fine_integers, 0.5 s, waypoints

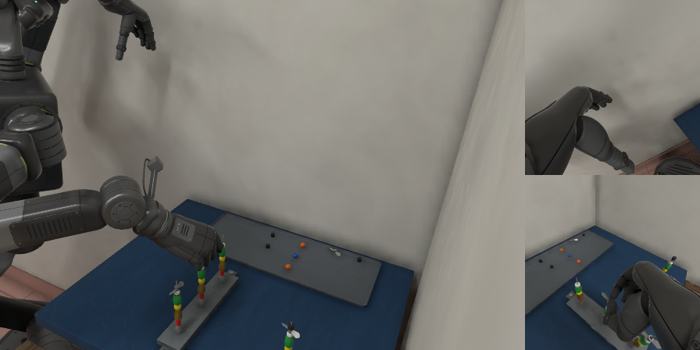R 264 -540 154, 30 35 -89, 75 -66 0, 0, tips 18 36 106, 19 54 108, 7 44 67, -10 42 60, -22 40 54. L 298 -96 469, 1 10 -99, -85 -52 -6, 96, tips 15 12 123, 21 -106 124, 4 -106 125, -13 -107 122, -28 -104 102. Base. Camera -30 -1172 693, 50 74 -45, 84 -54 6
26434,-54027,15434,-26130,-11846,-6425,0,1756,3604,10590,1892,5362,10784,659,4414,6715,-1007,4167,6018,-2181,4012,5434,29754,-9583,46887,-26595,14848,648,9600,1502,1200,12308,2110,-10566,12424,397,-10619,12530,-1254,-10691,12154,-2814,-10437,10222,0,0,0

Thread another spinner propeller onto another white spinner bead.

26602,-54135,15434,-25764,-13315,-6000,32,1773,3865,10474,1962,5176,10601,649,4337,6873,-1016,4181,6013,-2101,4010,5504,29830,-9593,46873,-26619,14869,681,9600,1501,1195,12310,2112,-10563,12425,397,-10616,12531,-1257,-10692,12153,-2816,-10434,10224,-31,-23,-1
